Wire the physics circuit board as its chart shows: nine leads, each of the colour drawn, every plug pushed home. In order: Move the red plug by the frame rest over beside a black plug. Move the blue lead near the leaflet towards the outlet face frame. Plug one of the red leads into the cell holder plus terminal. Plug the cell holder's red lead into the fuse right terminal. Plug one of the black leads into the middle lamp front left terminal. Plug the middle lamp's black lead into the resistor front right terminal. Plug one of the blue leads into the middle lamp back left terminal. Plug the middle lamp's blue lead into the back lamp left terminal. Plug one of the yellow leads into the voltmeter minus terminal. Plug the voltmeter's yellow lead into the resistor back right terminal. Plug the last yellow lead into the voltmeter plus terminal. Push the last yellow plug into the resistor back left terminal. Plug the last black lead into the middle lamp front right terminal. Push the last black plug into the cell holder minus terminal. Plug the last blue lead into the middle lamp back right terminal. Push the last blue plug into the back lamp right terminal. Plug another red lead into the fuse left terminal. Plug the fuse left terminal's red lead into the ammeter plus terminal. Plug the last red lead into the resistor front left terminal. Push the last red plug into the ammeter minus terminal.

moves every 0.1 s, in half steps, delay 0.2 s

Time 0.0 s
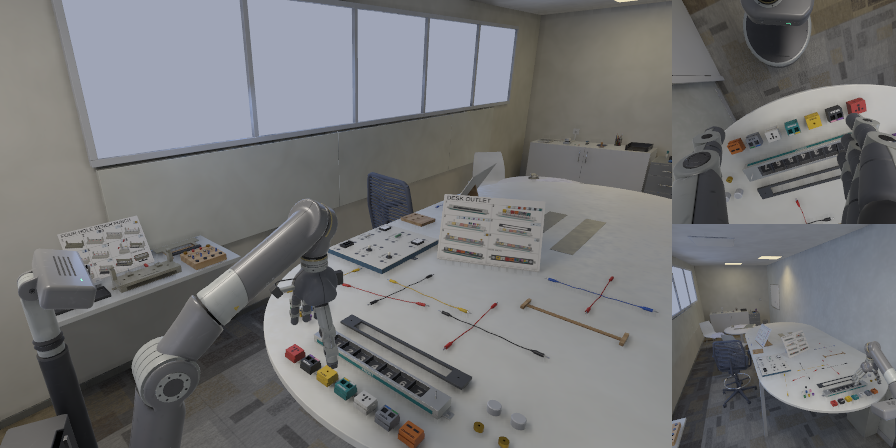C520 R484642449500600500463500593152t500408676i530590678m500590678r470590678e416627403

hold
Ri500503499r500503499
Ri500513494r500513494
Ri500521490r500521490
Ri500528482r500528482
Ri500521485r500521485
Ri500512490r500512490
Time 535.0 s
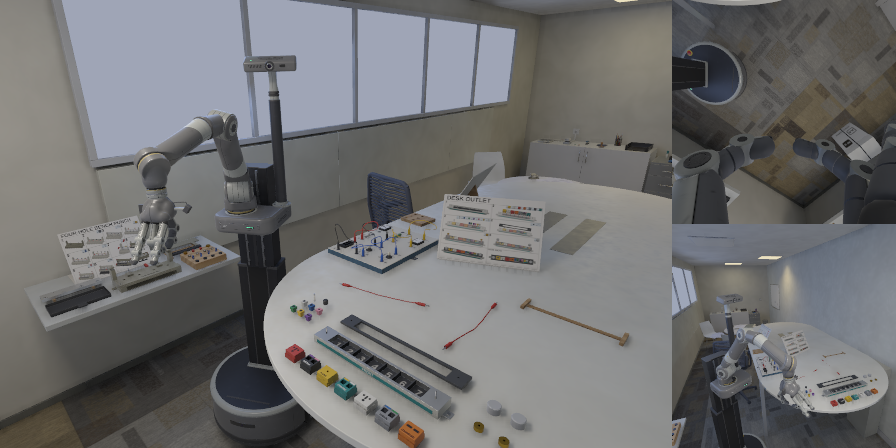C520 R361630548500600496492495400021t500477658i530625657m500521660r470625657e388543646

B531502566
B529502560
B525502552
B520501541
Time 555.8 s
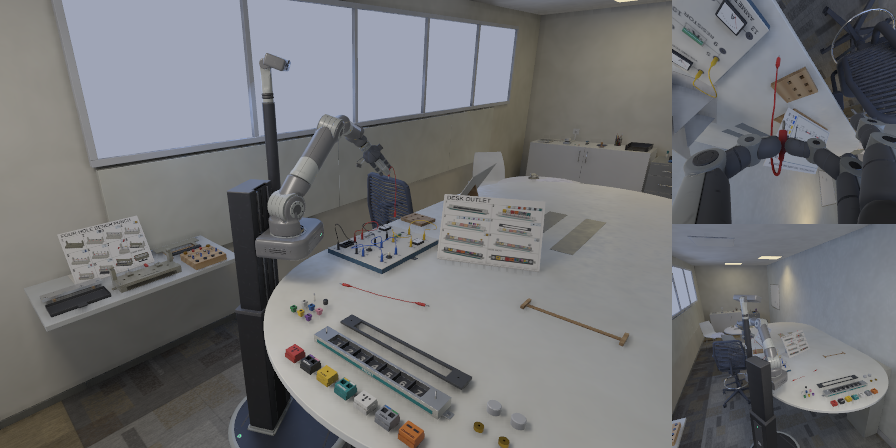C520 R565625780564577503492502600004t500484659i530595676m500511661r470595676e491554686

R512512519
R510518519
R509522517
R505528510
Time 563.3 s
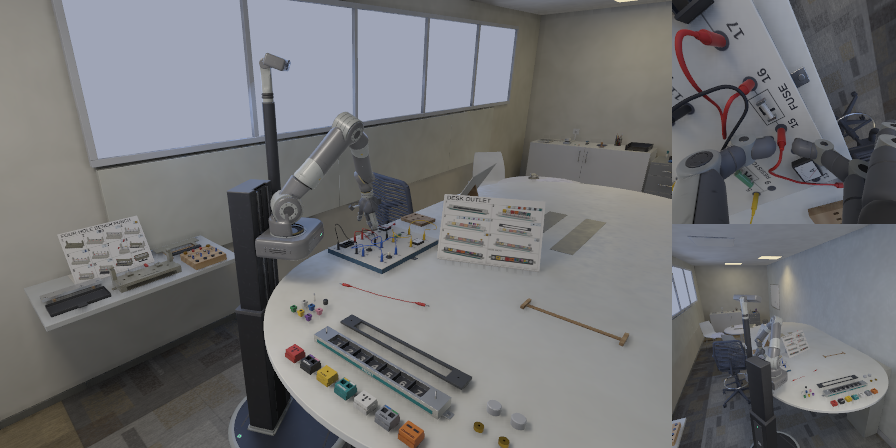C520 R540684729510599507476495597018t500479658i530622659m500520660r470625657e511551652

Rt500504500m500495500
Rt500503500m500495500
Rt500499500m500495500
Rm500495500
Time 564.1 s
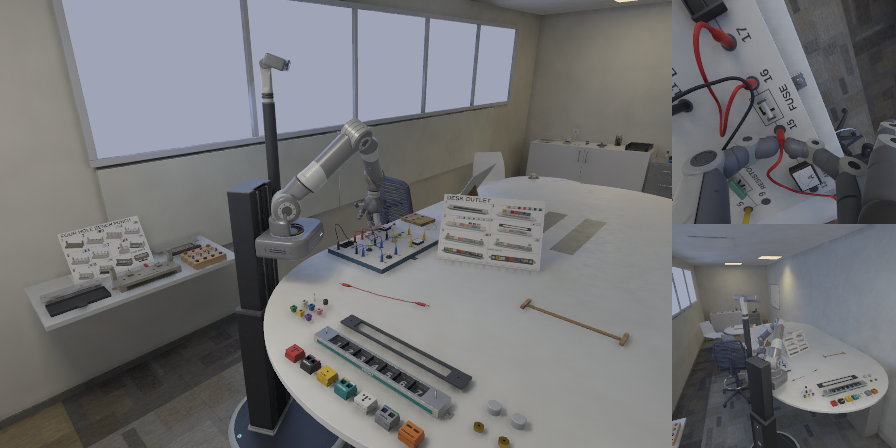C520 R540684730498600508474492596004t500482659i530622660m500510660r470625657e517556648

R500502500i500491507r500492506
R500504500i500492506m500484490r500492506
R500508500i500492505r500492506
R500510500i500495503r500492505
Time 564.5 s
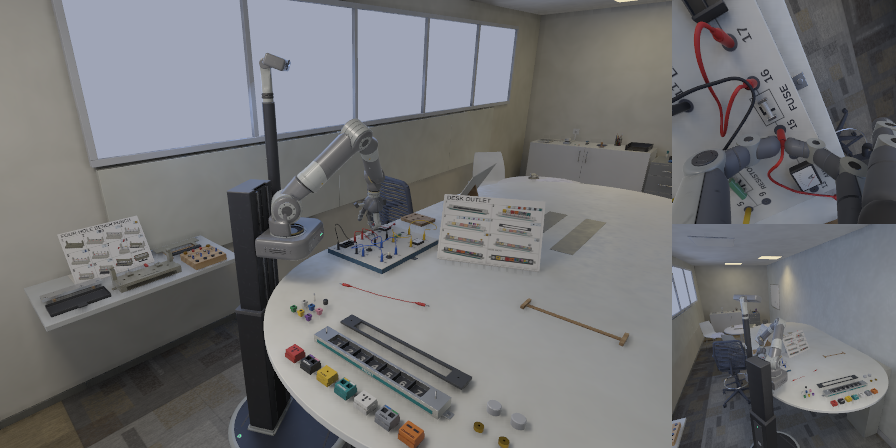C520 R540684729498600508474492596004t500483659i530614666m500511661r470617664e517556648

R500514500i500497502r500492505
R500518500i500494503
R498520500i500494503r500494504
R498522500i500496502r500494503
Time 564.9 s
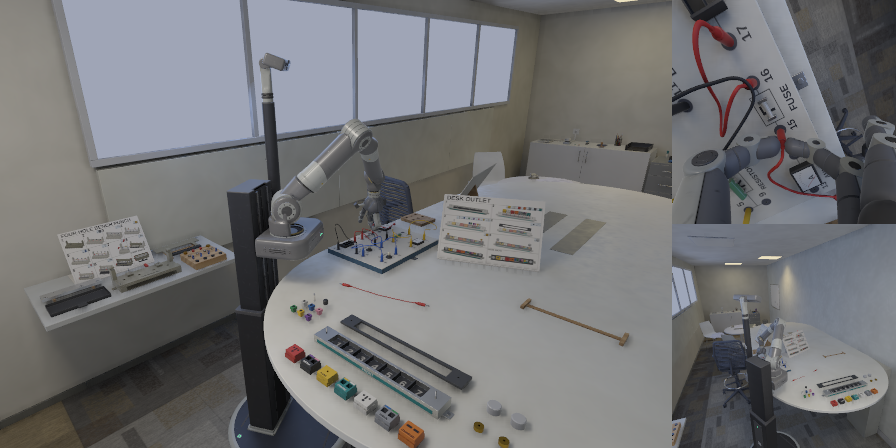C520 R541684729498600508474492596004t500483658i530607670m500511660r470607671e517556649

R500522500i500496502r500496502
R500518500i500495502m500484491r500499500
Ri500496502r500498501
Ri500496502r500497501
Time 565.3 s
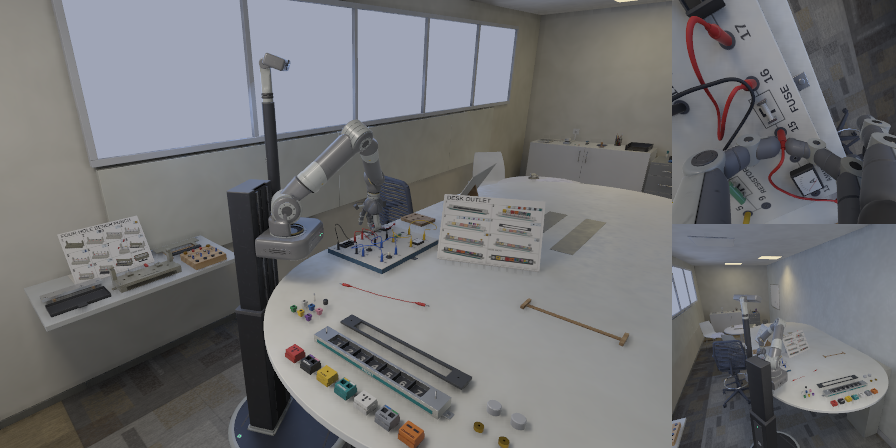C520 R540686729498600508474492596004t500483658i530602673m500511660r470600674e517557649

R500518502
hold
Ri500499500m500484492r500499500
R500510502t500507497i500508496m500490495r500507496
R498504502t500500499i500520488m500500499r500519489
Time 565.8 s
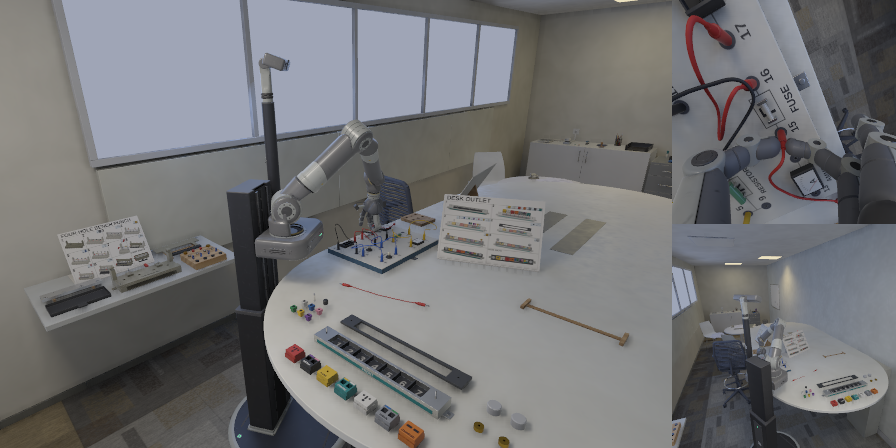C520 R540686729499600508474492596005t500484658i530596676m500512659r470597675e517557649

R496502500t500494500i500522486m500509500r500521488e505504492
R490498499t500493501i500520486m500510501r500516489
R480486496t500493501i500513489m500510501r500513490
R476472494m500504501
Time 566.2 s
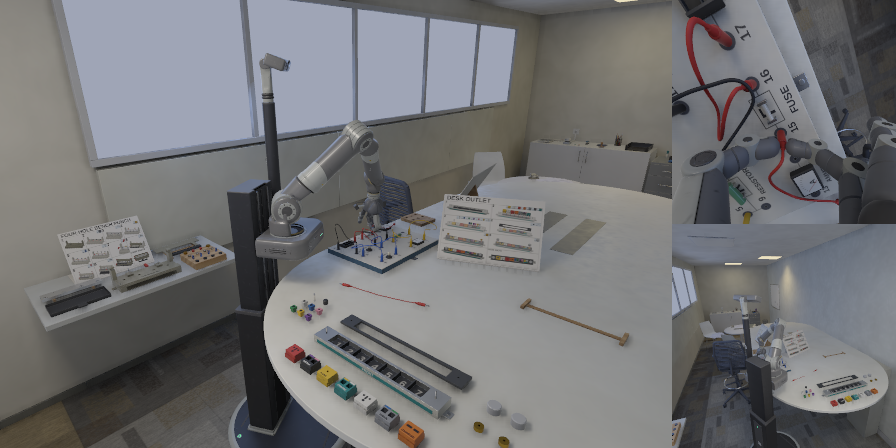C520 R540686729498600508474492596010t500481657i530614665m500515659r470615665e518557648

R477462492t500499500i500504497m500501500
R482452494
R490442495
R494434499500500502500
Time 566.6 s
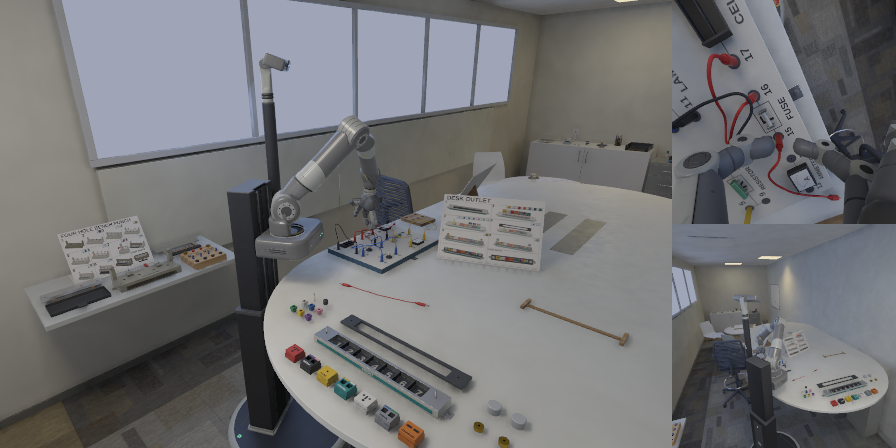C520 R535679728498600508474491596021t500477658i530625656m500521660r470624657e514553646

R498438500
R506446505500502502500
R530450529500508500500
R550458549502516500500
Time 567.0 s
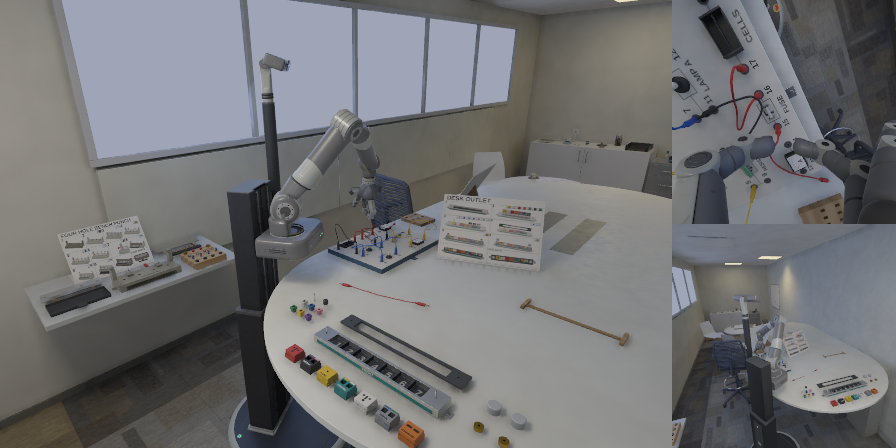C520 R534665728498600509474491596021t500477658i530624658m500521660r470624658e507546642

R550478549506530499500
R541492540508544497500
R531496531510550497500
R528500527514552499500
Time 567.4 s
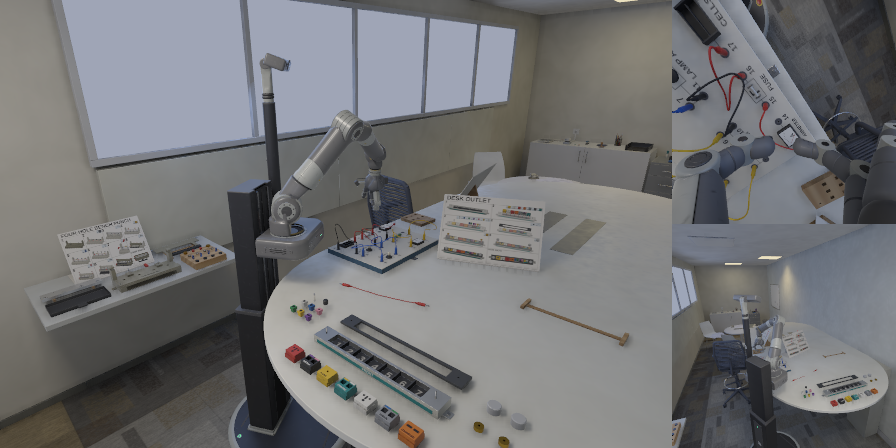C520 R544658737500599512492488599021t500477658i530624658m500521660r470624658e508547646

R528502525514552499500
R528502525514552499500
R522504524516550501500
R520504522518550502500
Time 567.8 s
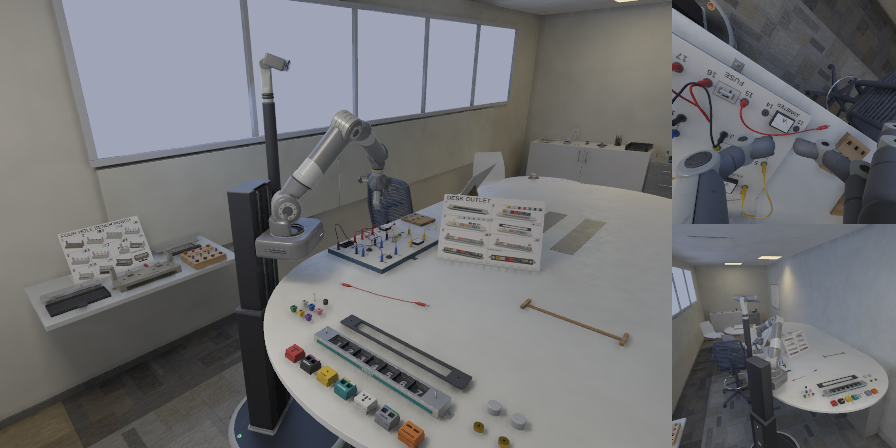C520 R550658744507598519531480593021t500477658i530624658m500521660r470624658e507548649

R522506520518552502500e495498506
R522508520518550504500e497500508
R520510520520550506500
R520512520522550506500
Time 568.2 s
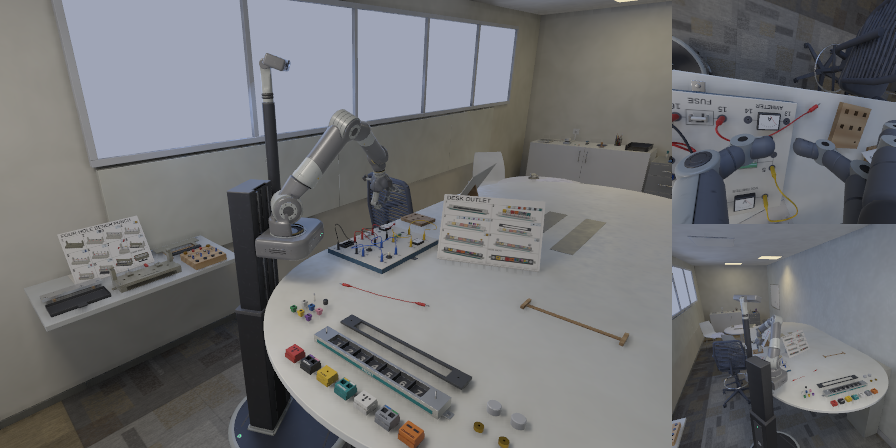C520 R556659749514595527565470570021t500477658i530624658m500521660r470624658e506547652

R520514520521548508500
R520516518521548508500
R520520520523548508500
R518522520523546510500
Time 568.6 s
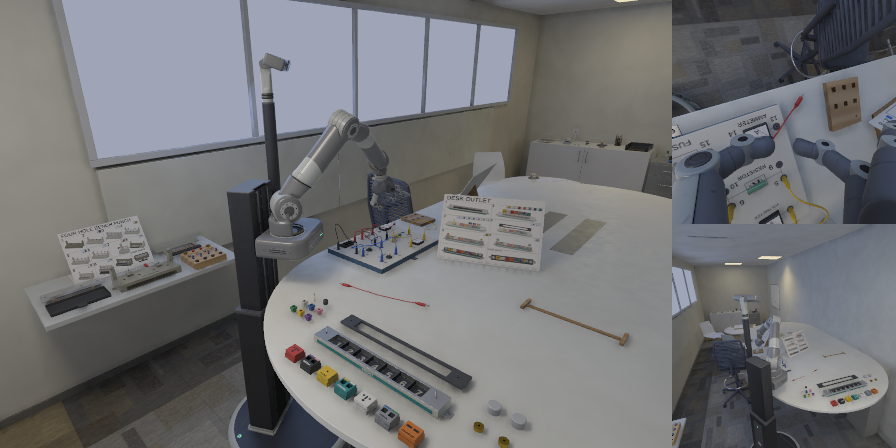C520 R561662754521591535588467535021t500477658i530624658m500521660r470624658e505547655

R519526518523544512500
R520530518525544512500
R522538520525544510500
R522546522523538510500
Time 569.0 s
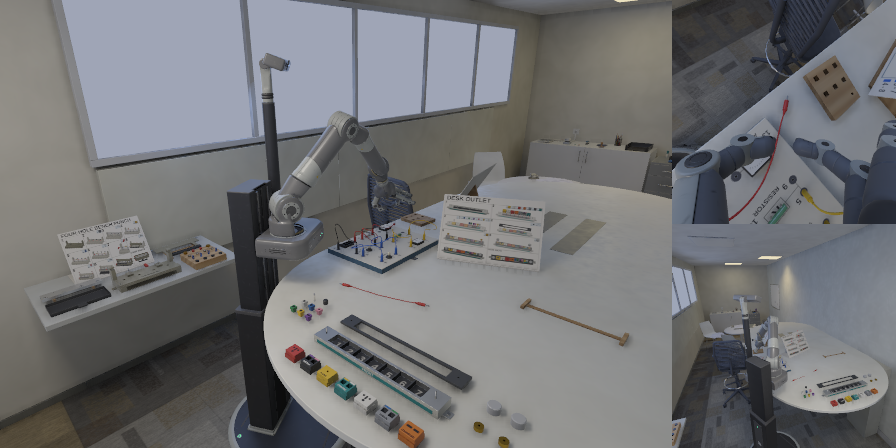C520 R565667758526587542596473495021t500477658i530624658m500521660r470624658e504549661

R522556522515524507500
R522562518508512503500
R511550511
R502530504
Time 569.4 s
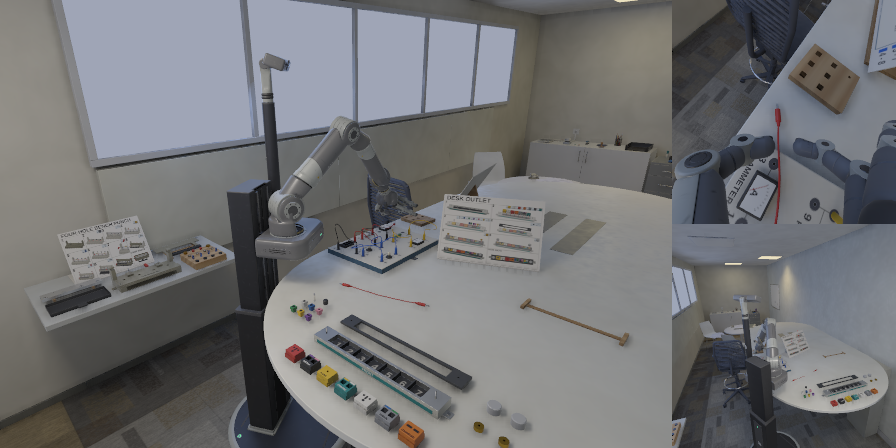C520 R571678763531583547593483469021t500477658i530624658m500521660r470624658e506554669

R498512498
hold
hold
hold
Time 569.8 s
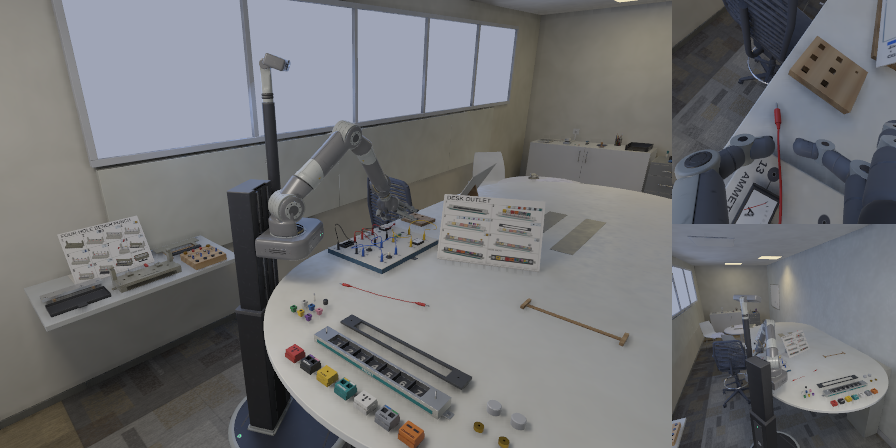C520 R572684764532582547593483468021t500477658i530624658m500521660r470624658e508559673

hold
hold
R503508510498498502500
R506516523496496502500
R511520531492494503500
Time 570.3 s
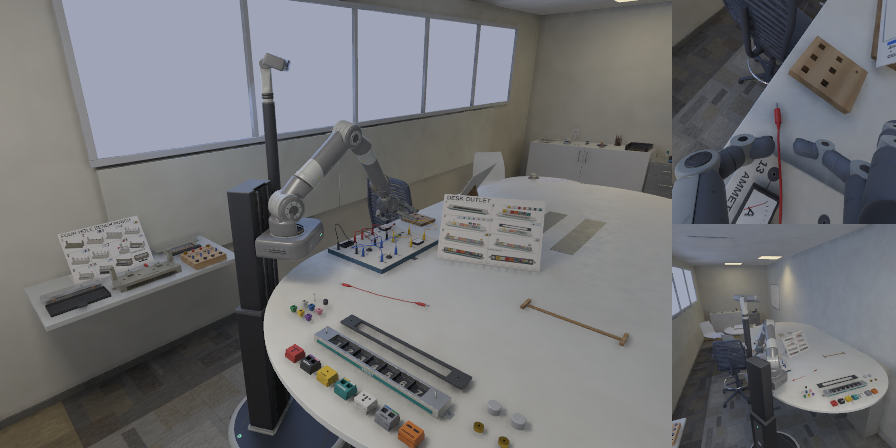C520 R572684764532582547593482468021t500477658i530624658m500521660r470624658e508559673

R511522535490494505500
R511524533492494503500
R509528531494494501500
R506530521496496502500
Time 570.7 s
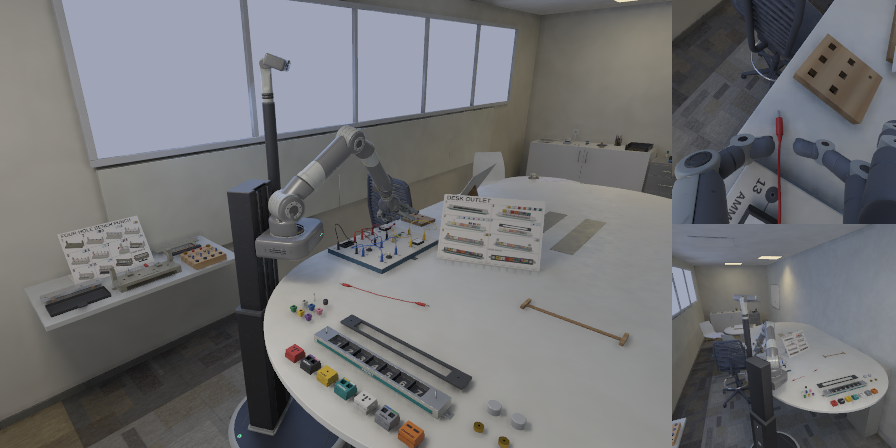C520 R574689771527586544595484473021t500477658i530624658m500521660r470624658e512566677

R501528508
R500520500
R500510498t500505500m500496500
R500504500t500506500m500495500
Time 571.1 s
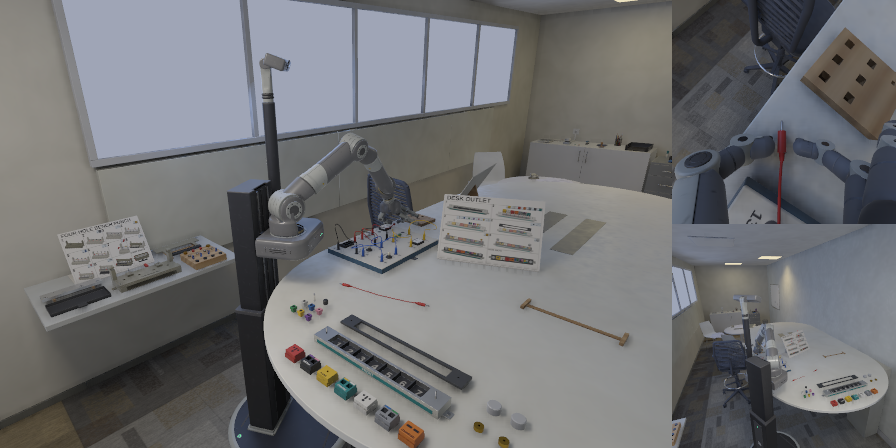C520 R575695775525588541596484476021t500477658i530624658m500521660r470624658e515574681

Rm500495500
Rt500504500m500495500
Rt500503500m500495500
Rt500503500m500495500
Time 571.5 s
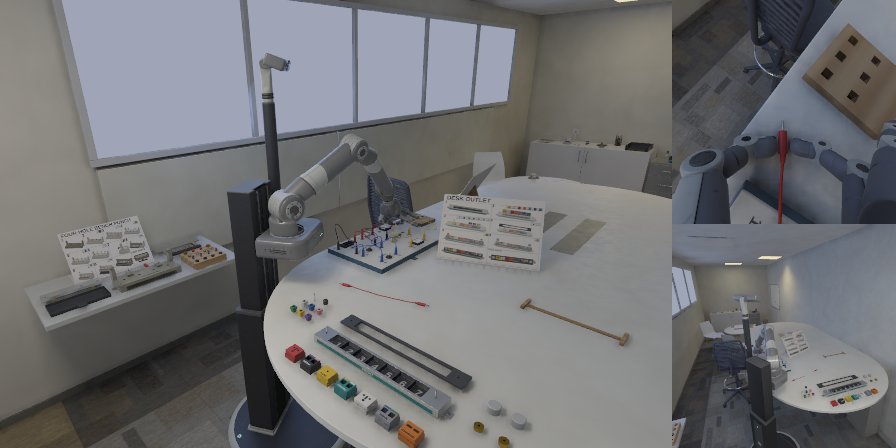C520 R575697775525587542596484476012t500482658i530624658m500517660r470624658e516574682

Rt500499499m500499499
Rt500504496i500499501m500492495r500499501
Rt500508494i500495504m500485490r500495504
Rt500513492i500491507m500480487r500491507
